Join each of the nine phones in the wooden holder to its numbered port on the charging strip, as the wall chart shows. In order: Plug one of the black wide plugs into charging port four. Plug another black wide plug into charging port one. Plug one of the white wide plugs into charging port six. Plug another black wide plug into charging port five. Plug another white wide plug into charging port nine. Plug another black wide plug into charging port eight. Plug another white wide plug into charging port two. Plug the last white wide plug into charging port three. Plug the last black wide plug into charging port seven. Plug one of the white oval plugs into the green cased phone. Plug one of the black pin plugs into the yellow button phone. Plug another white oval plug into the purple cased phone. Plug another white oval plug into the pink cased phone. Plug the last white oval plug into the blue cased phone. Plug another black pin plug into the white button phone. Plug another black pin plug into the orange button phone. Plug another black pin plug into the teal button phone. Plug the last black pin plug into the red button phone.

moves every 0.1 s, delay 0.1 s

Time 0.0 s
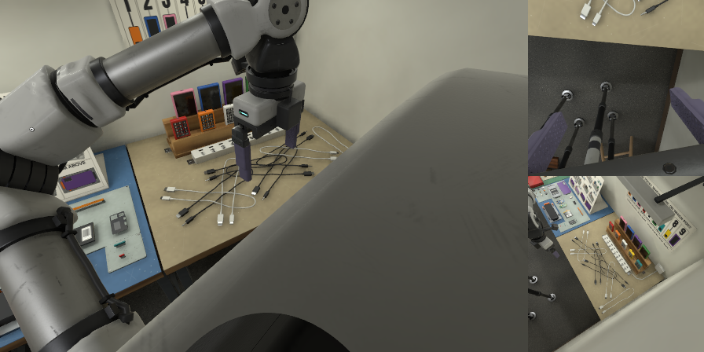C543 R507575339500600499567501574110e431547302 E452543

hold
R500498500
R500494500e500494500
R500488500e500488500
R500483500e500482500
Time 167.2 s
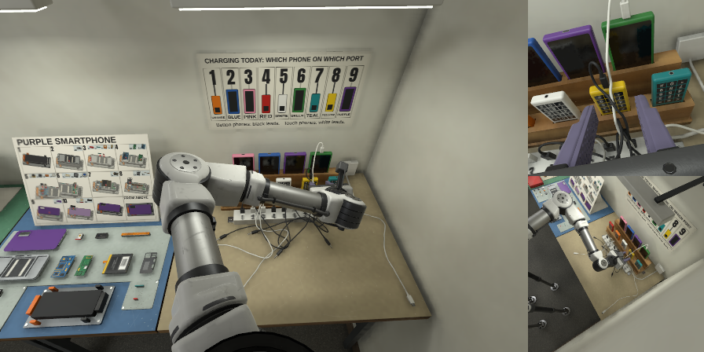C543 R550644385492561579600500510041e469581332 E497544

R530502451462496496500e516503506
R530503449461496495500e518510507
R531505448460496494500e520516506
R532506449460496493500e520524505
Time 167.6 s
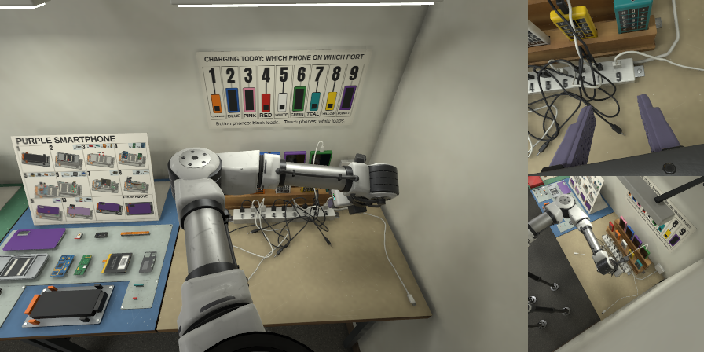C543 R562644364494594535599500515046e476583335 E497544

R532507449461496493500e523527504
R532513447462497493500e523534502
R533516447463497493500e522538499
R534520446465496493500e522541496
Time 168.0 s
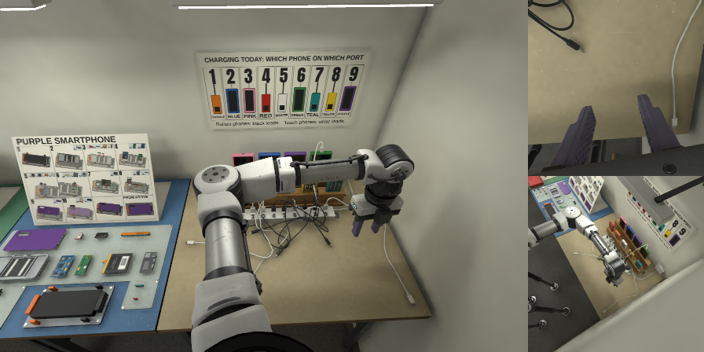C543 R574649345502599487598500520046e483593336 E497544

R535523447467496492500e522545492
R535524449469497492500e522545489
R536525457474497493500
R537524466480497495500
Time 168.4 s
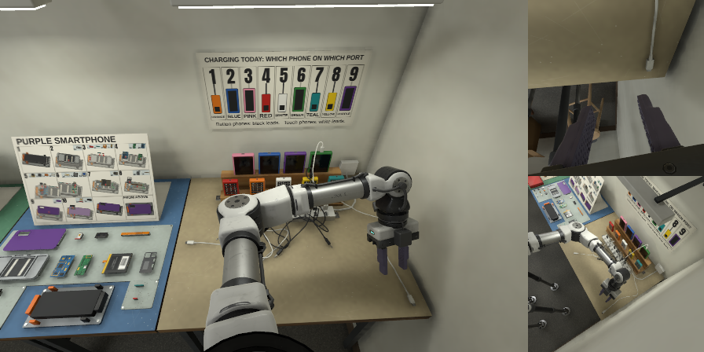C543 R589658323514582444597500524046e492611333 E497544

R534524478487499497500
R530524489493499498500
R522524496
R513523499
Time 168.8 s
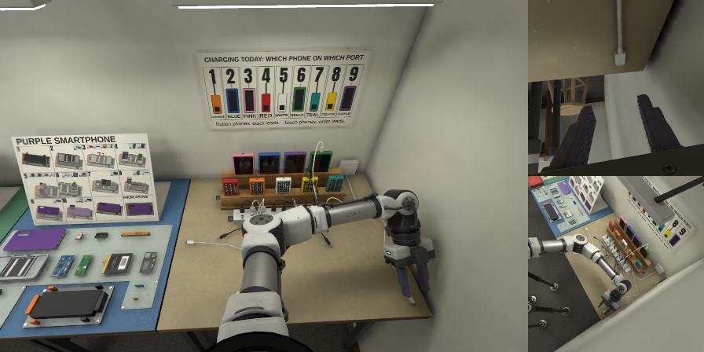C543 R603669315518570431596501527046e506624328 E497544

R506519500500500499500
R502513501
R500507500
R500502500
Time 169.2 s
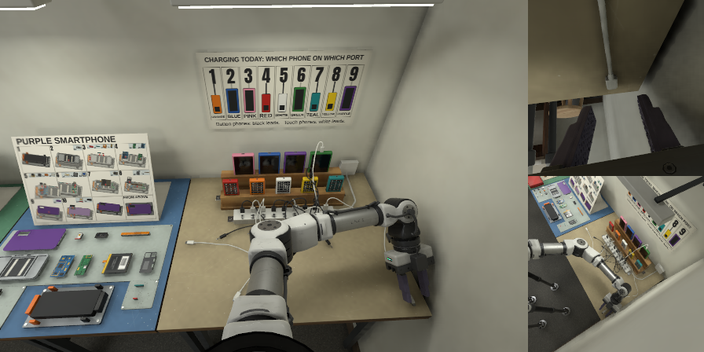C543 R605675315519570431596500527046e509626327 E497544

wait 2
R500500500500500500480
R500501500
R499503501
R499505501
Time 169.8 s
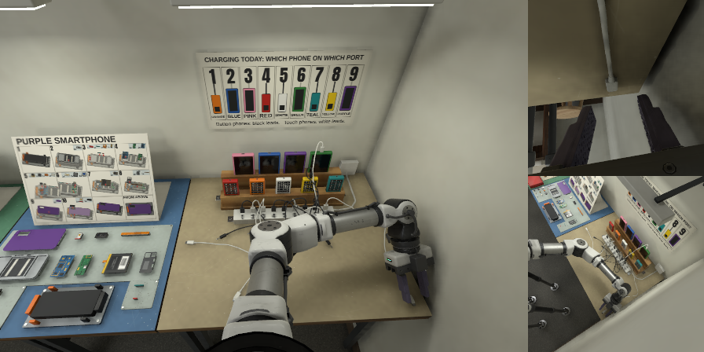C543 R605676315519570431596500527046e509626327 E497544

R500505502
R500505501e502497502
R500505501501500500500e501497502
R500505501
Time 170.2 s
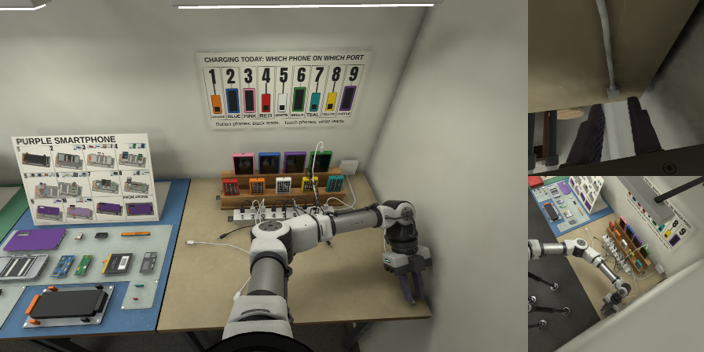C543 R605678316519570432596500526026e509626327 E497544

R500506500
R500506500
R500506500
R500504500
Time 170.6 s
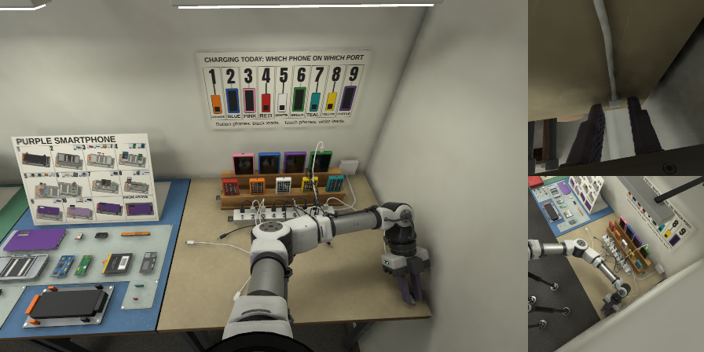C543 R605680316519571432596500527026e509627326 E497544

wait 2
R500500500500500500474
hold
R500499500
hold
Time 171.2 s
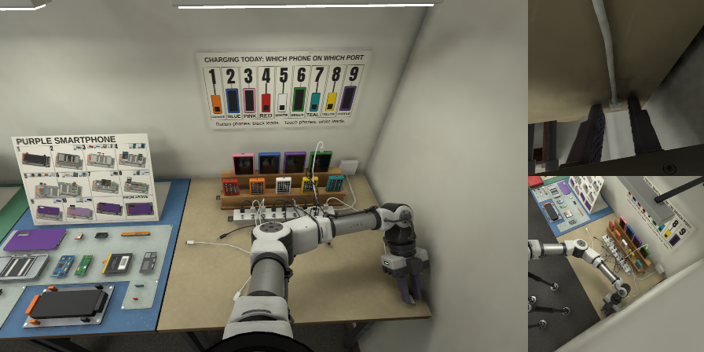C543 R605681316519571432596500527020e509627326 E497544

hold
R500500500
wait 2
R500496499
R499491499
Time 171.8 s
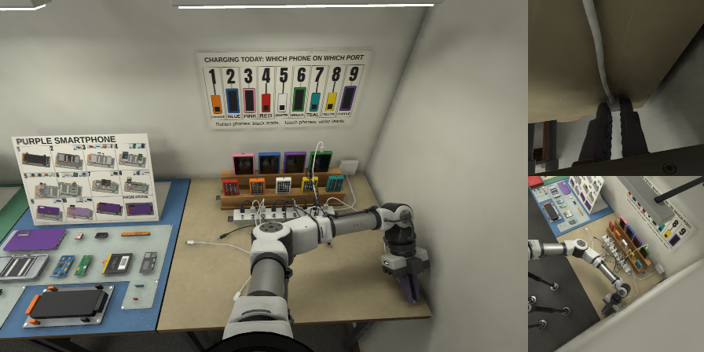C543 R605680315519571432596500527011e509627326 E497544

R497485500
R494480500
R488475500
R480472502501501501500
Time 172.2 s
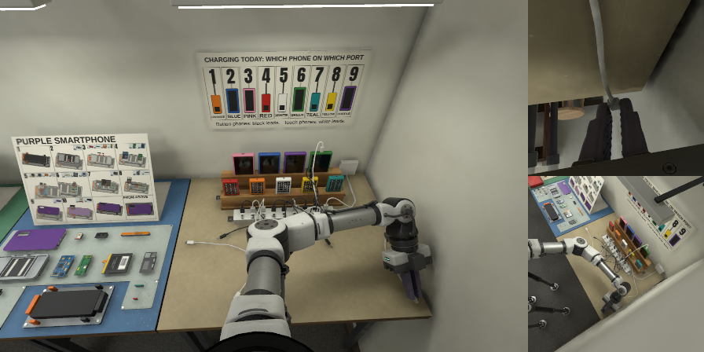C543 R602672315519571432596500527011e505625328 E497544

R473469508504501502500e475484508
R471467514507501502500e474477510
R472463522510502503500e477470512
R474458528513503504500
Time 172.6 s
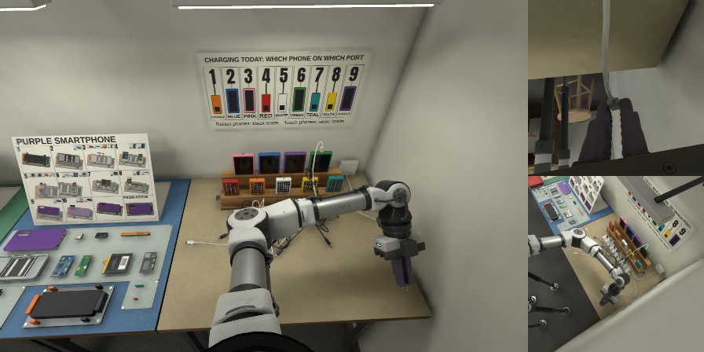C543 R590658321516578439597500525011e495616332 E497544

R476455533515503504500
R477455535517503504500
R476458538519503504500
R475462541520503505500e488456507
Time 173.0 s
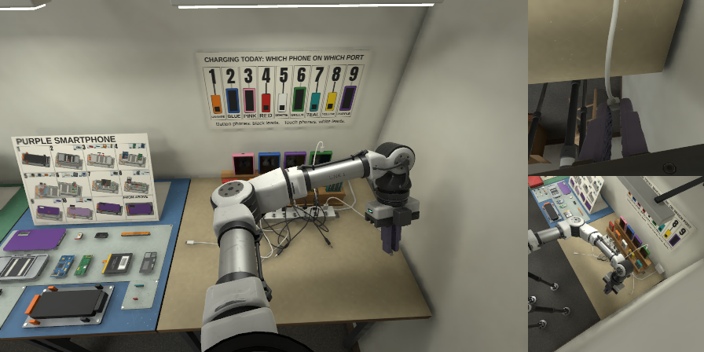C543 R580639336509591460598500521011e489599336 E497544

R472468546522503505500e485457504
R470474551524504505500e481463500
R467479554526504504500e479470497
R466482556527504504500e477474495
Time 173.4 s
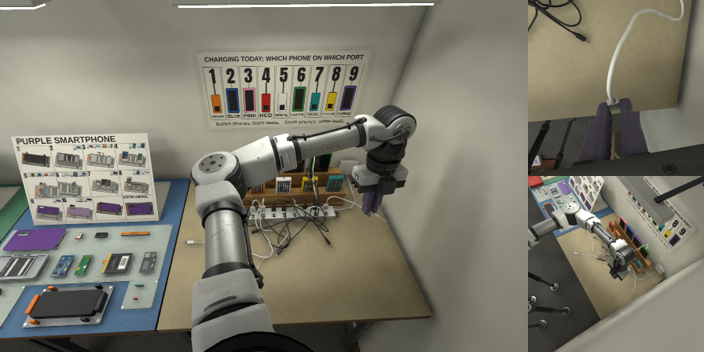C543 R569629354502599488599500517011e484586337 E497544

R466486557527503504500e476476493
R466489557526503504500e474481491
R466493557525504503500e474488490
R466497557523504502500e475497490
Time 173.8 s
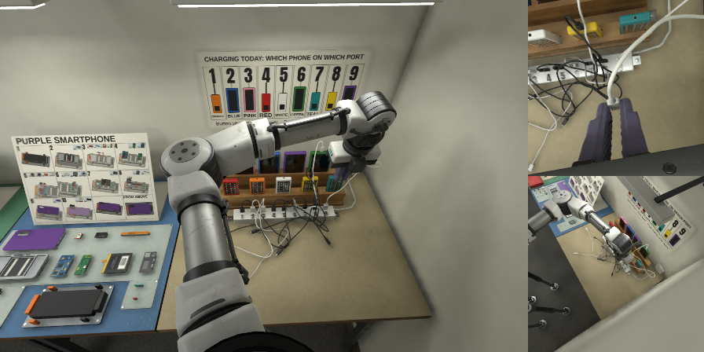C543 R553623381496595530599500511011e470575333 E497544

R466501557522503502500e477500490
R466503557522503502500e478504490
R468506554520503501500e480507490
R471507549518502501500
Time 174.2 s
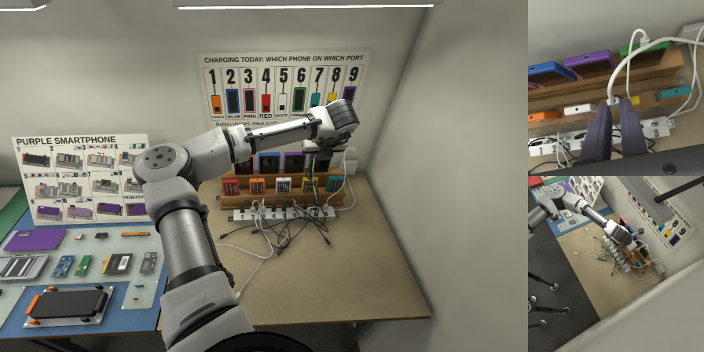C543 R540624402496584555600501507011e463576330 E497544

R478511540514502501500
R485513530510502500500
R492516519506501499500
R497514510
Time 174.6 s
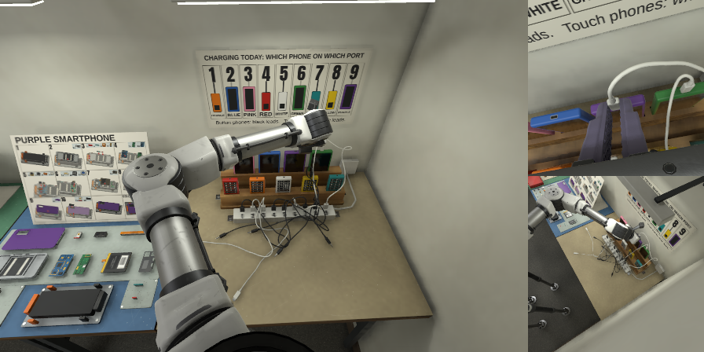C543 R532626418497572569600501504011e459580327 E497544

R500511504
R500506502e502501501
R500503500e501497500
hold
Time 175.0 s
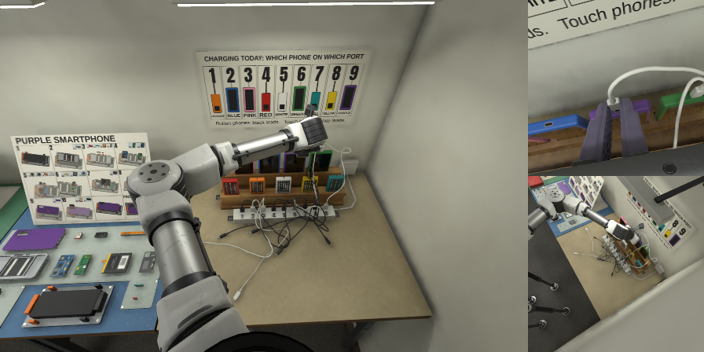C543 R531631420497572570600500504011e459584327 E497544

R501501499500500500500
hold
hold
hold
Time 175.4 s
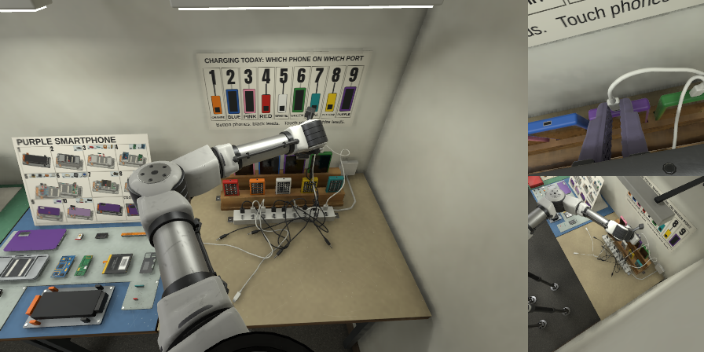C543 R531632419497572570600500504011e459584327 E497544

hold
hold
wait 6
R500501500
R500503500
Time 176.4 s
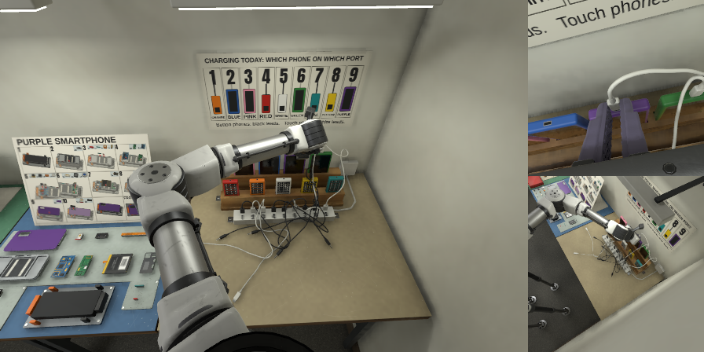C543 R531632419497572570600500504011e459584327 E497544

R500504500
R500504500
R500504500
R500504501
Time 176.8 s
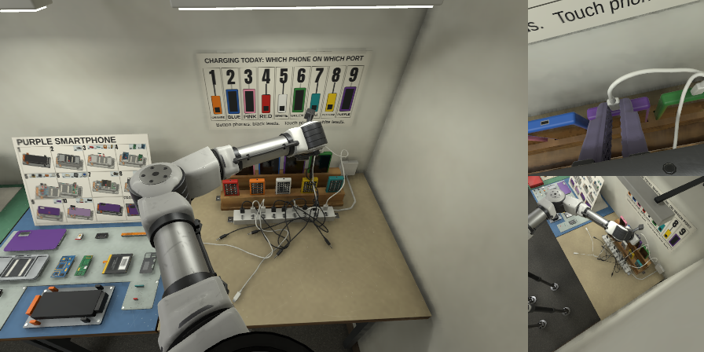C543 R532634419497572570600500504011e459585327 E497544

R500503503
R500503502
R500503501
R500504500
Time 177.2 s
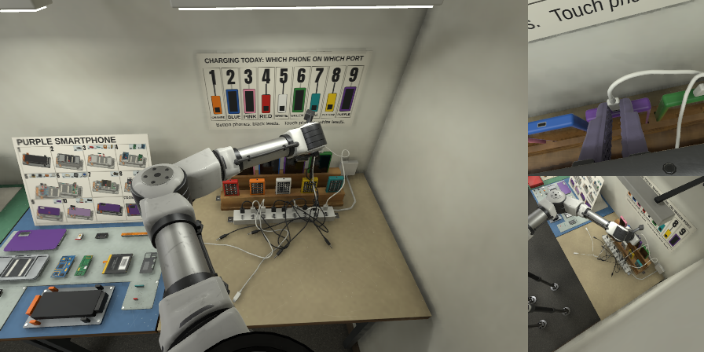C543 R532635420497571570600500504011e459586328 E497544

R500506500
R500507499
R500509499
R500509500
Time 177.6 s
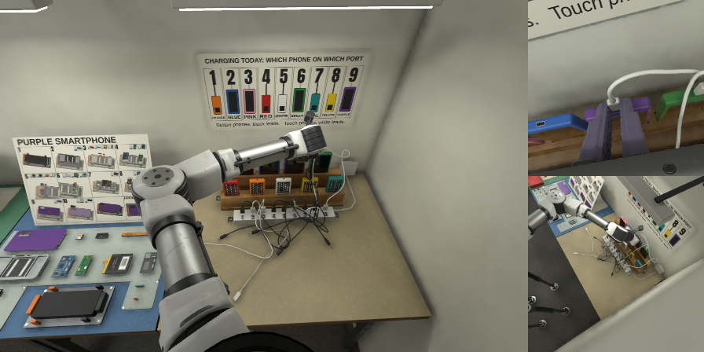C543 R532636420497571571600500504011e459586328 E497544

R500509500
hold
hold
R500501501500500500500
hold
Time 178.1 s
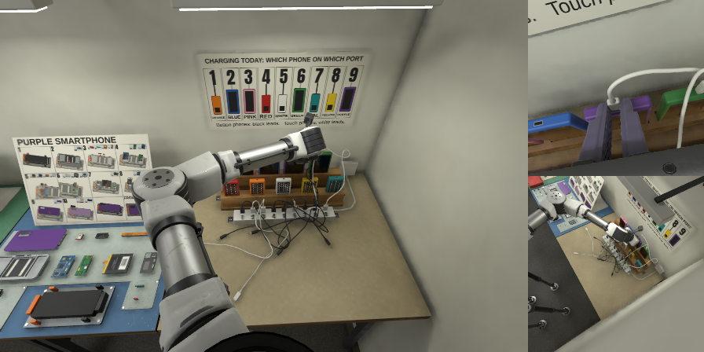C543 R532637420497570571600500504011e459587328 E497544

hold
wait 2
R500501500499500500514
R500502499499500500511
R500502499499500500500
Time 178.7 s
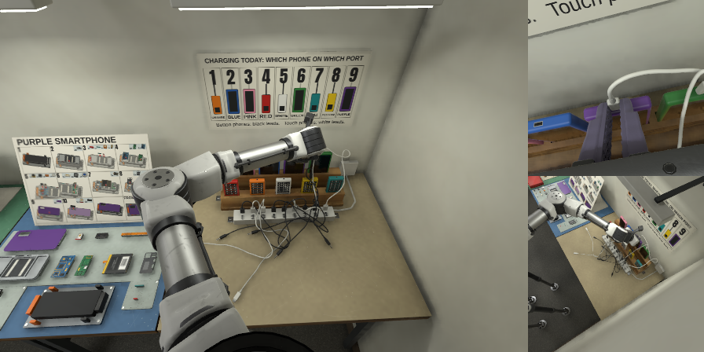C543 R531637420497571571600500504011e459587327 E497544

hold
hold
hold
hold
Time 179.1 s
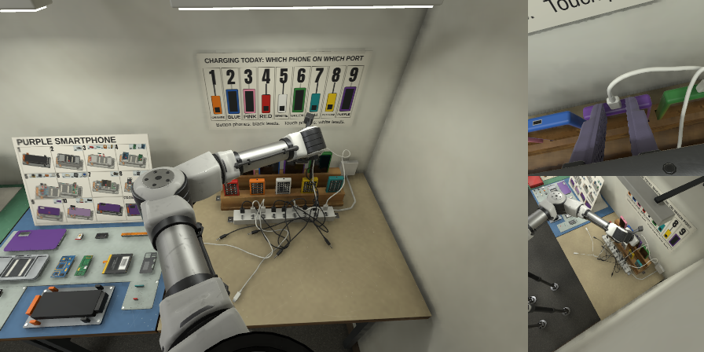C543 R531637420497571570600500504022e459587327 E497544

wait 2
R500499500
R500498500
R500498500
R500498499
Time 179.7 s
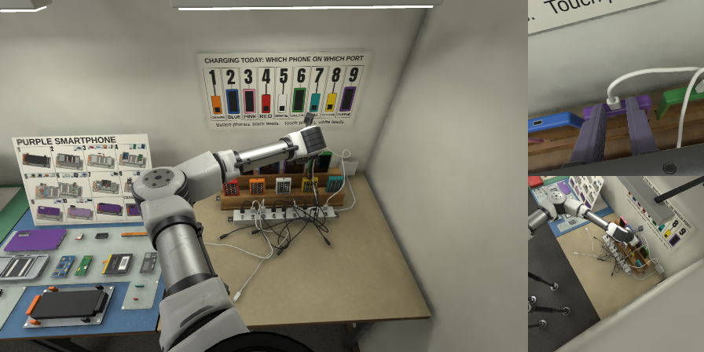C543 R532637420497571570600500504022e459587327 E497544

R500496497
R500493493499500500505
R499489485498501500500
R497486477496502500509e487489493
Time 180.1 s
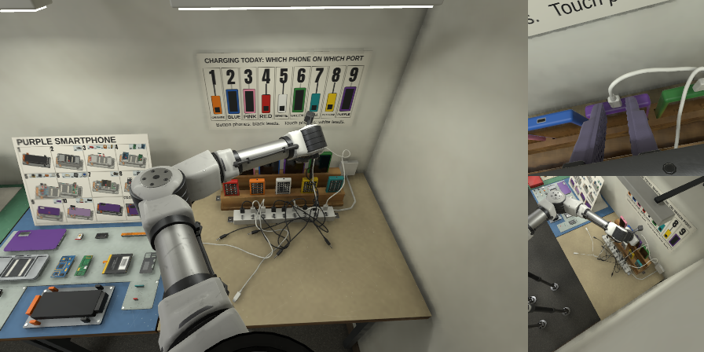C543 R531634418497572569600500504022e458586326 E497544

R492484467491505500500e480484487
R486486457485507500510e475483483
R480491448479510501500e471484479
R476497442475512503505e473486478
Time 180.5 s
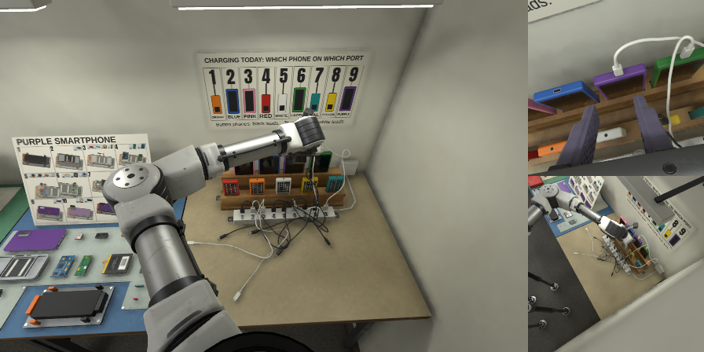C543 R528628405501580561600500498041e451580322 E497544

R473500440473514504500e476488479
R472505438472514505500e479493481
R471508438472514506500e483494483
R470512438472513507500e487497486
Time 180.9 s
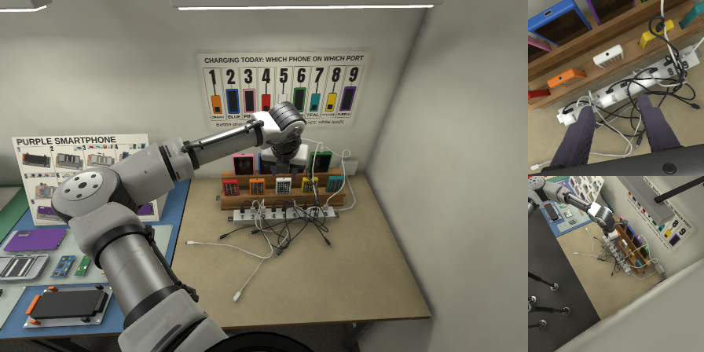C543 R517628380505596527598501479046e440576313 E497544

R471515440474513508500e489499488
R471521444477512509500e491502490
R473528447479510509500e492507491
R474534451482509509500e492509491
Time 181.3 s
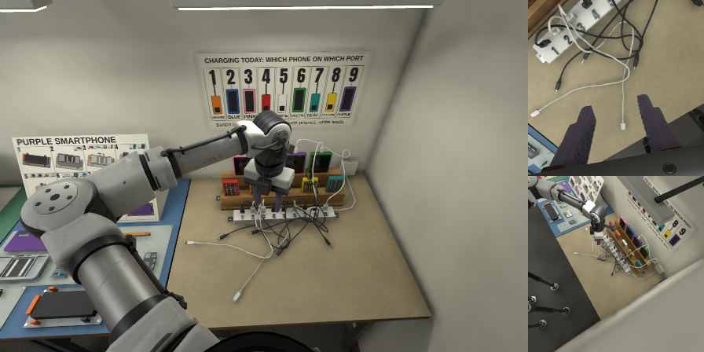C543 R504636352494599488591501459046e434576306 E497544

R475538453484508508500e492512491
R475540455485508508500e493512492
R476541456486507508500e497499497
R477541459488507508500e500497500
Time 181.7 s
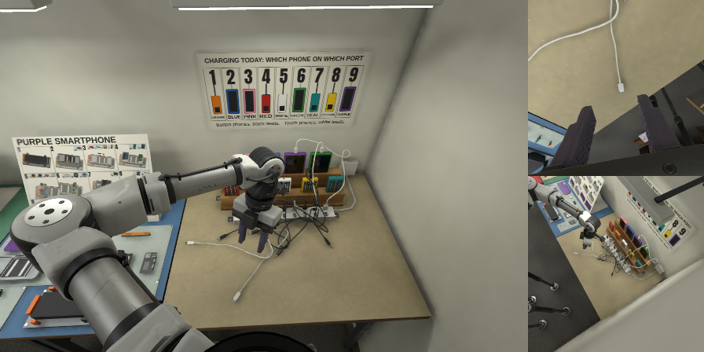C543 R495650335482594470586500449046e431580303 E497544

R481539465490506507500e501506502
R485537473491505506500
R490532483494503504500
R495526491497502502500
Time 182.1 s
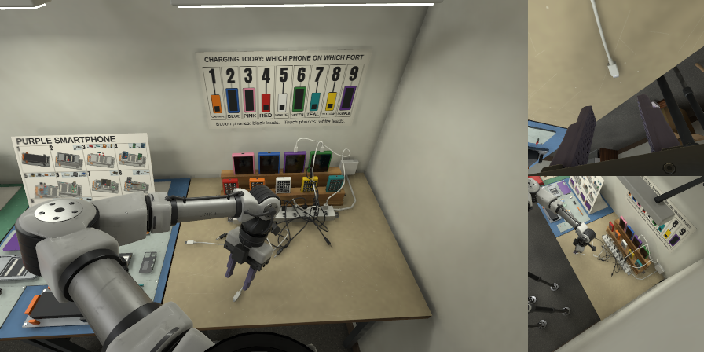C543 R486667319469585457581500441046e432583303 E497544

R498519496499501501500
R500511499
R500505501
hold
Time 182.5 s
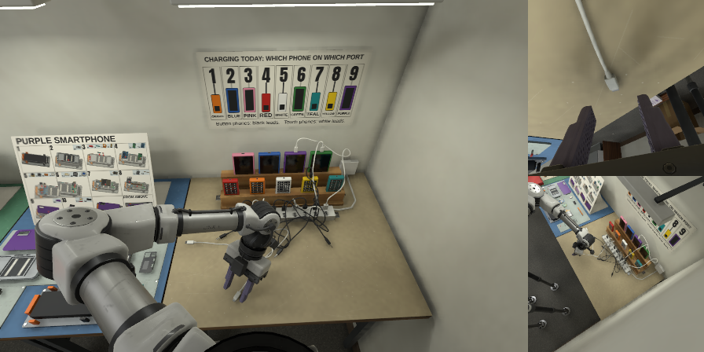C543 R485674317467583456580500440046e433587304 E497544

hold
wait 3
R500502500
hold
hold
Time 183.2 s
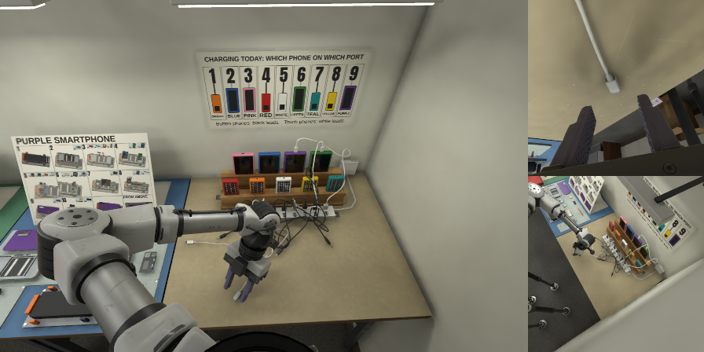C543 R485675317467584456580500440046e433587304 E497544

hold
R501501501499499501477
R501502501495498504500
R501502501492497506500
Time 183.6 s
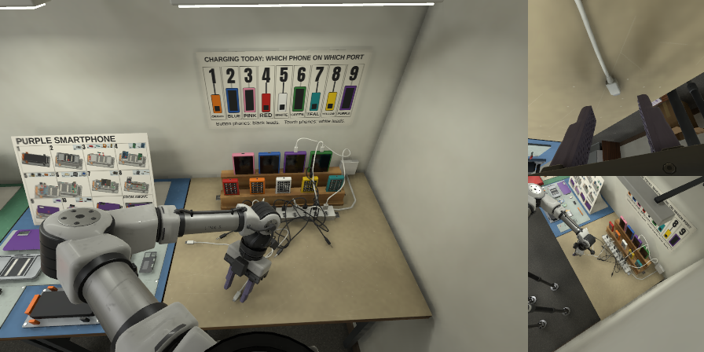C543 R485675318466581453581500441042e434588306 E497544

R502502501491497506500
R502502501492497505500
R502503501493497505500
R501504501495498504500
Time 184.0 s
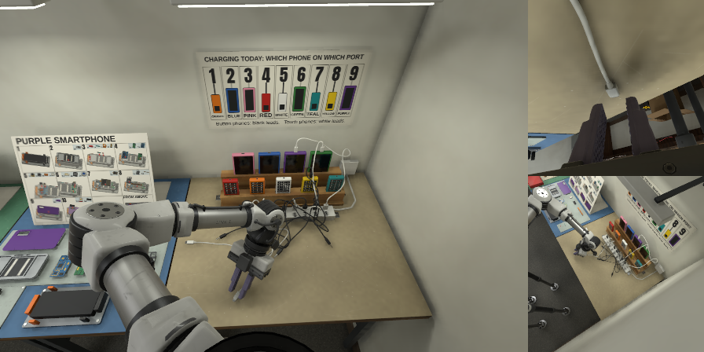C543 R486676318462573443583500445023e438591310 E497544

R500505501
R500506500
R500506500
R500506500e502500501
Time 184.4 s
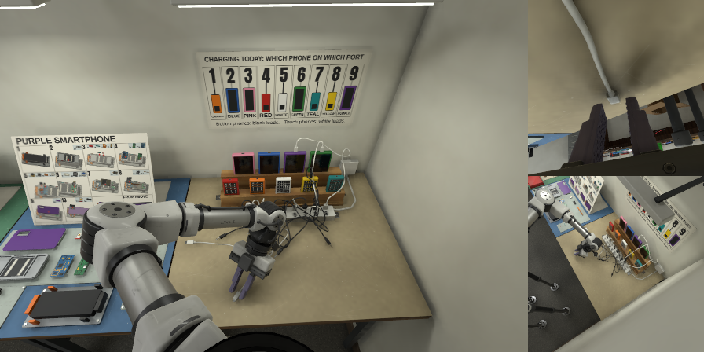C543 R486678318461570440584500446023e441593313 E497544

R500506500
hold
hold
R500500500500500500477
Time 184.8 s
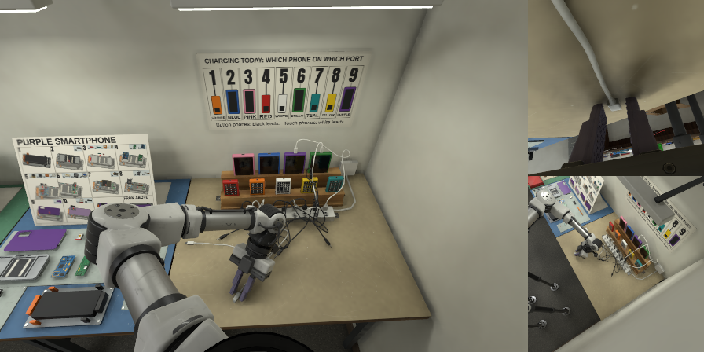C543 R486681318461570440584500446023e442595313 E497544

R500499500
hold
hold
hold
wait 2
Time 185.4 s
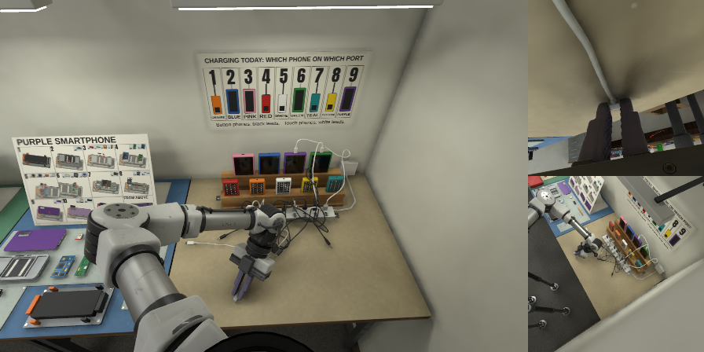C543 R486681318461570440584500446011e442595313 E497544

hold
R500496500
R500490501
R500481502501500499500e498483501
R500473505502499499500e498468502
R501463511505497497500e494460498
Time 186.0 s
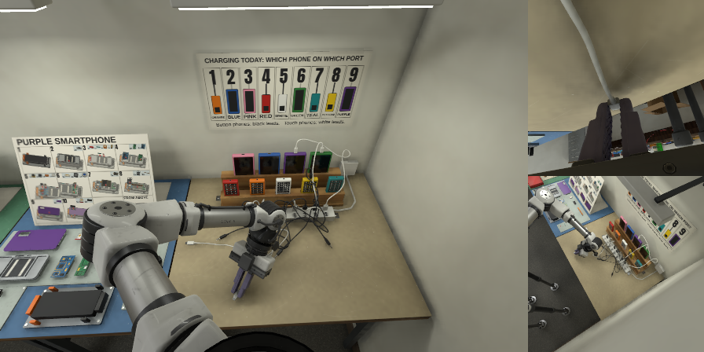C543 R486677318461571441584500445011e441591313 E497544

R502455518508496494500
R502450525511495493500
R502447531513493492500
R502447535516492491500e486467479
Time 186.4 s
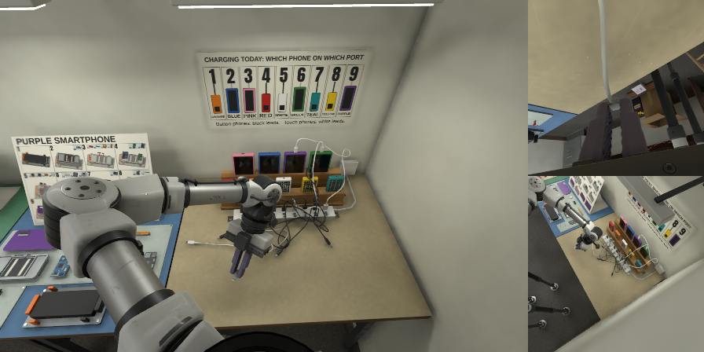C543 R487658326470580448587500450011e437575309 E497544

R502448538518492491500e488469479
R502453544520491491500e489478480
R502460551523490490500e489486481
R501467558528489490500e489499483
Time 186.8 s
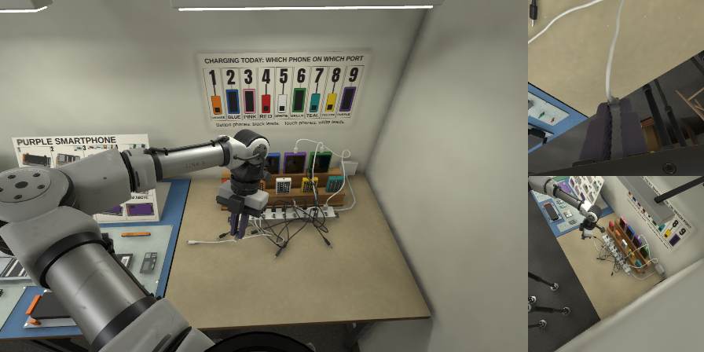C543 R488637342486594468592500461011e432563301 E497544

R501473564531488490500e489507486
R500479568532487491500e493510492
R499484571532487493500e496509497
R499492572532487495500e500511503
